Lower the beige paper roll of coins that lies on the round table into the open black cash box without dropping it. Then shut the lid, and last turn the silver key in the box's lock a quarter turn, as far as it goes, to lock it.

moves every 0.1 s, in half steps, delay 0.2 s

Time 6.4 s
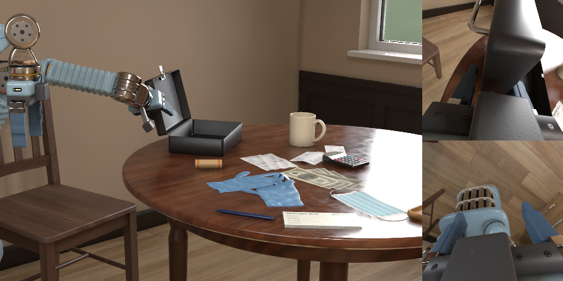C514 R401592603500600500493500400094e329565587 L463605744535546582593474475045e363574710

hold
hold
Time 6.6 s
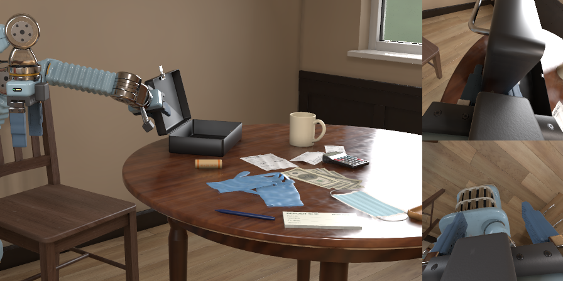C514 R401592603500600500493500400094e329565587 L463605744535546582593474475035e363574710

L491498511500510500500
L486498522500518500500
L480498530500524500500
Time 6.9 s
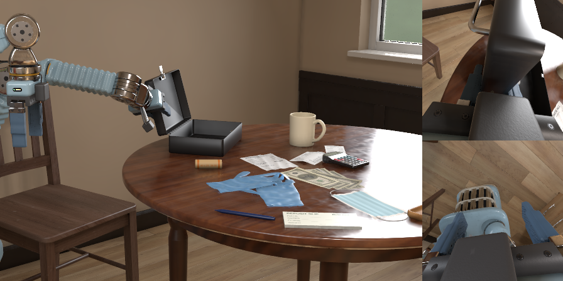C514 R401592603500600500493500400094e329565587 L463605744535546582593474475035e364574710

L482498531500524500500
L483496529500524500500
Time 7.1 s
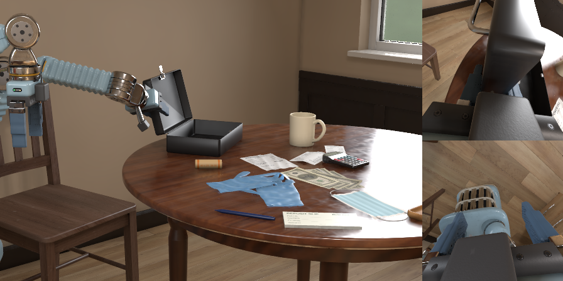C514 R401592603500600500493500400094e329565587 L461605747541546579591474468035e360571713

L484496531500524500500
L486498529500524500500
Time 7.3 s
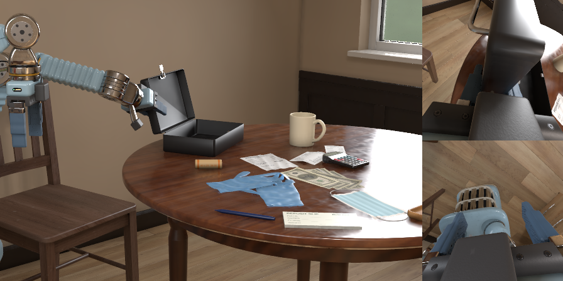C514 R401592603500600500493500400094e329565587 L460605750547545576588475460035e355569717

L486498529500524500500
L487498530500522500500
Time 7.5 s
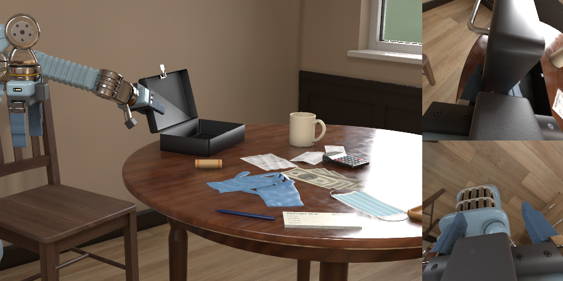C514 R401592603500600500493500400094e329565587 L458605753553545571584475453035e350567722

L489498531500522500500
L491496532500522500500
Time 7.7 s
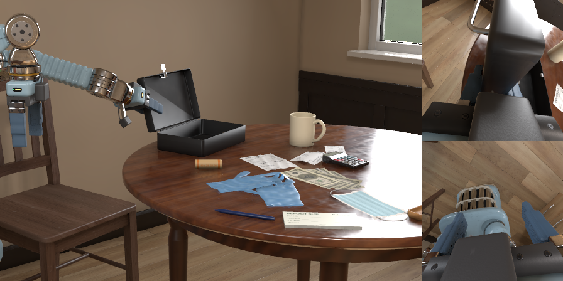C514 R401592603500600500493500400094e329565587 L457605755559545567580475446035e345566726

L490496529500522500500
L495496518500514500500
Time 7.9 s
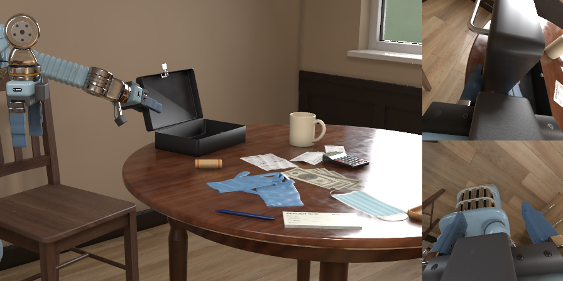C514 R401592603500600500493500400094e329565587 L456605758564545562576475440035e341566730

L497496508
hold
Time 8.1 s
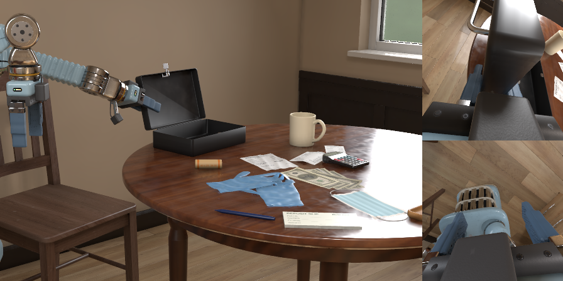C514 R401592603500600500493500400094e329565587 L456605761569545557571475434035e337566733

hold
L498496499500500500524
hold
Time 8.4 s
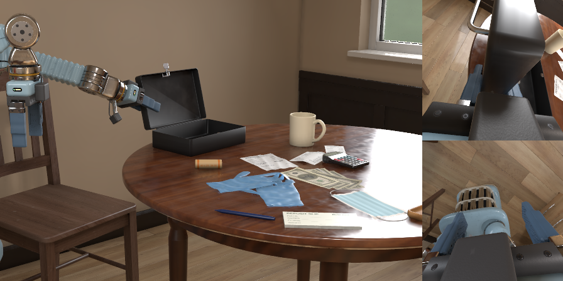C514 R401592603500600500493500400094e329565587 L455605762569546556571475434035e336566734

hold
hold
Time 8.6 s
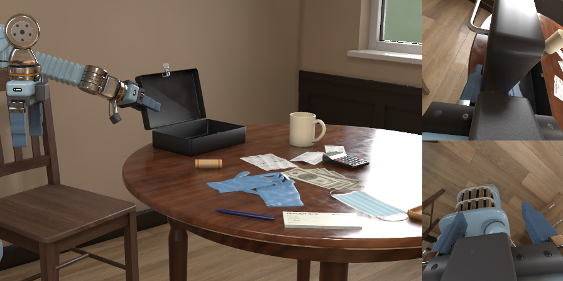C514 R401592603500600500493500400094e329565587 L455605762569546556571475434041e336566734

L495496497
L477488480
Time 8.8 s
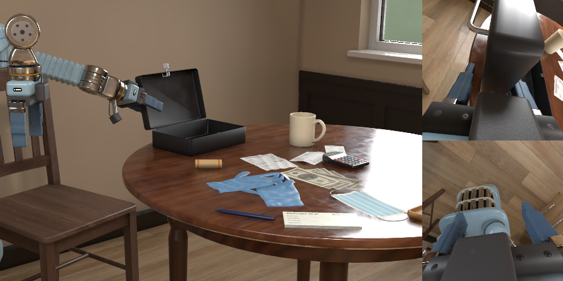C514 R401592603500600500493500400094e329565587 L455605762569546556571475434059e336566734

L457478460
L438470442
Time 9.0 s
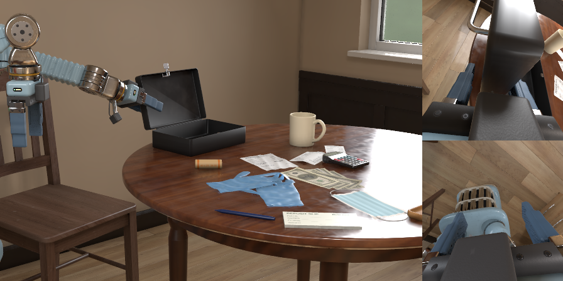C514 R401592603500600500493500400094e329565587 L455605761569546556571475434059e336566734

L435470428499502502497
L460480416500510507500
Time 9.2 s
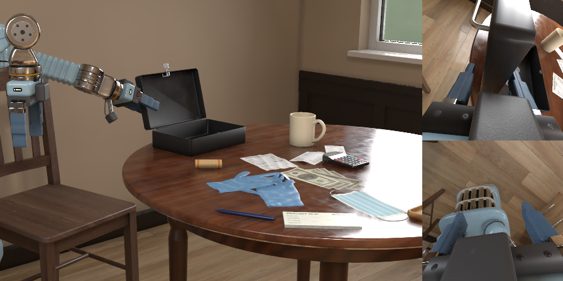C514 R401592603500600500493500400094e329565587 L451603758569546556571475434059e332565736

L496494408503520514500
L525506408502528518500
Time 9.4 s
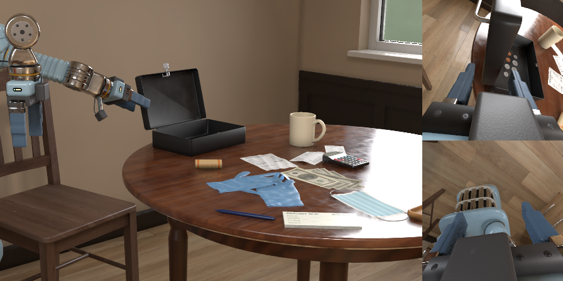C514 R401592603500600500493500400094e329565587 L445600751569546556570474433056e327565738

L539510413501532520500
L544510416501534520500
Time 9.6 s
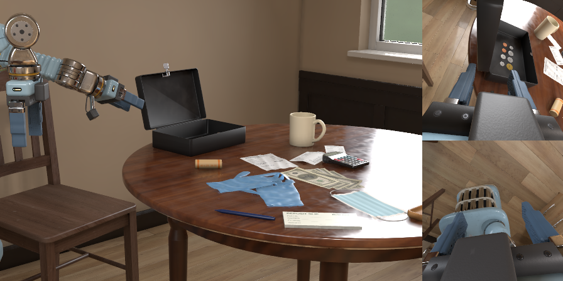C514 R401592603500600500493500400094e330565587 L444600742571548552567478429056e327565737

L545512415503534521500
L548514417501534520500
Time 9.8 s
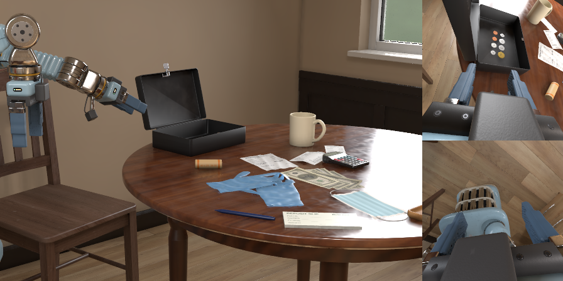C514 R401592603500600500493500400094e330565587 L448601733572553544560483422056e330564734

L553516420501534520500
L564520422502534518500
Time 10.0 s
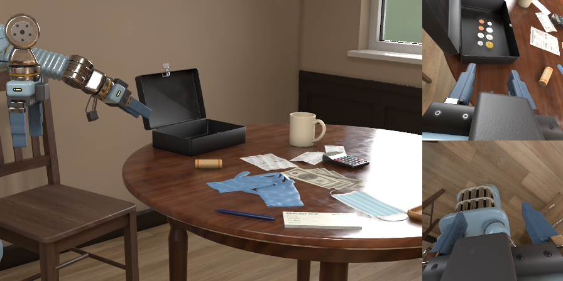C514 R401592603500600500493500400094e329565587 L452602724573558536552488415056e334564731

L572522425502532518500
L582526432501530517500
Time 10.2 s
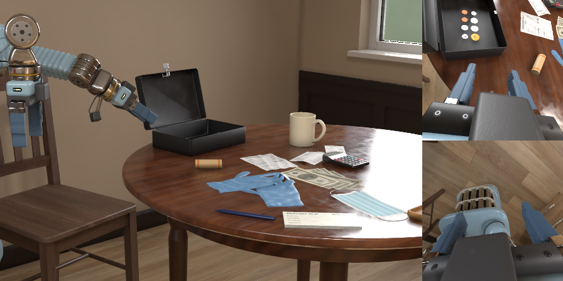C514 R401592603500600500493500400094e329565587 L458604716572563528542492410056e340565727

L586528440501528517500
L590528445502528516500
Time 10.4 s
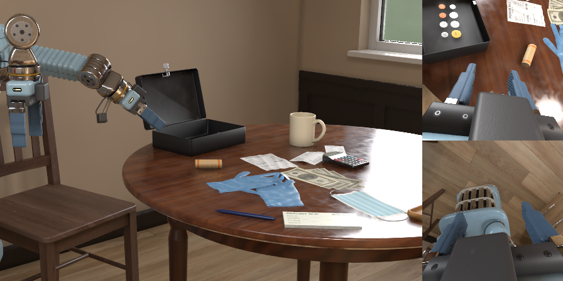C514 R401592603500600500493500400094e329565587 L465607708571568521532495405056e348566722

L588526448503526514500
L579524454501524513500
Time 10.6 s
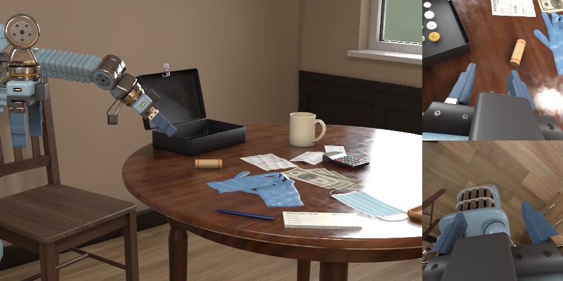C514 R401592603500600500493500400094e329565587 L474610702568572514523497403056e358570717

L562520462501518510500
L536510478499510504500
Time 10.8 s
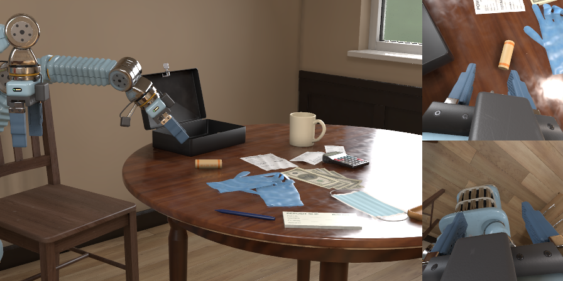C514 R401592603500600500493500400094e329565587 L483613696565576509514499401056e368577713

hold
hold
